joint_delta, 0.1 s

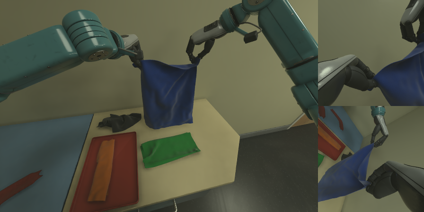R joints 98 40 -50 77 89 -83 -40, 601 -228 1232, 38 -5 -92, 34 93 9, 0, tips 13 44 122, 21 55 124, 5 51 123. L joints 104 24 -75 100 41 -67 68, 600 -8 1232, 47 -27 -84, -82 21 -53, 0, tips 14 -39 125, 23 -47 125, 5 -49 126. Torso joints 313. Base. Head -9 39. Camera 151 -13 1380, 77 -12 -63, -15 -99 0

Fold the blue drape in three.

Rt504511496i499491496m500498499 Lt504476491i496512494m499508496 B500500500 E500500
